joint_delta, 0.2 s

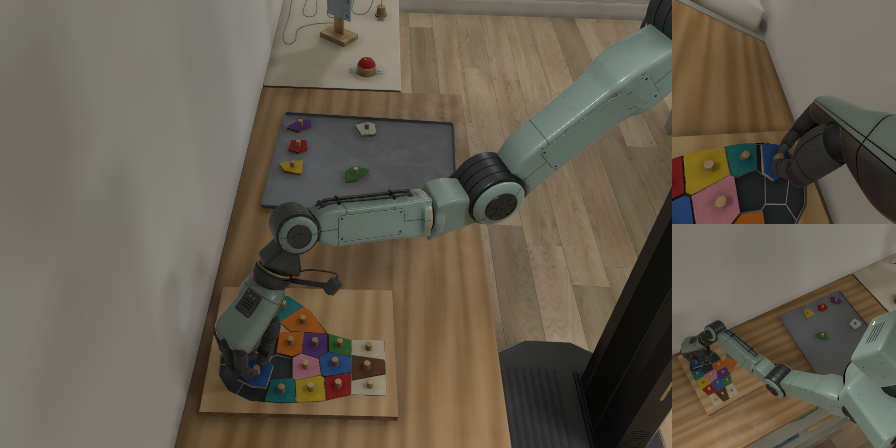R joints -19 42 54 21 -64 -35, 750 323 62, 1 2 -100, 63 77 2, 1, tips 19 41 148, 21 70 150, 8 52 85, -13 49 76. Torso joints 706. Base. Camera 586 976 1046, 3 -72 -70, -100 -5 1

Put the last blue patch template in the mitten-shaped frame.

R497513461513528480499t500501500i500499500m500500501r500500500 B500500500
